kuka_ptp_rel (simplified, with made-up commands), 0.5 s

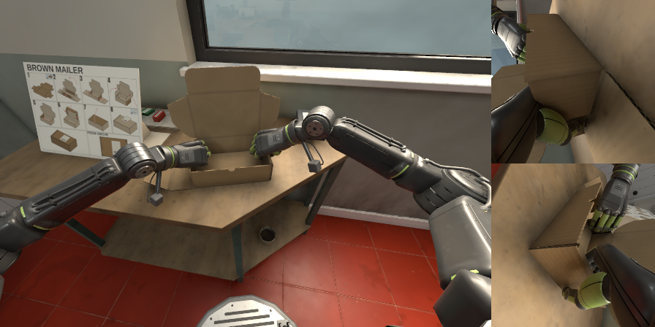R joints 71 45 -65 102 83 -57 -51, 542 -110 28, 53 1 -85, -3 100 -1, 11, tips 15 34 125, 21 59 126, 4 61 125, -12 58 122, -27 62 109. L joints 61 48 -63 112 54 -43 -42, 558 108 21, 78 2 -62, -3 100 -1, 0, tips 16 -39 123, 21 -51 126, 3 -50 123, -12 -48 121, -27 -52 108. Torso joints 228. Base. Head -5 44. Camera 102 -8 421, 72 -7 -69, -9 -100 0

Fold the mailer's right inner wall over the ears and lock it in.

R: GRIP(4.1)
R: SET_thumb({thumb_x 0.0, thumb_y -0.2, thumb_z -0.2})
R: SET_index({index_x 0.2, index_y -1.6, index_z -0.2})
R: SET_middle({middle_x 0.0, middle_y -6.0, middle_z 0.1})
R: SET_ring({ring_x -0.1, ring_y 0.8, ring_z -0.8})
R: SET_little({little_x 0.0, little_y -7.6, little_z 0.1})
L: GRIP(0.4)
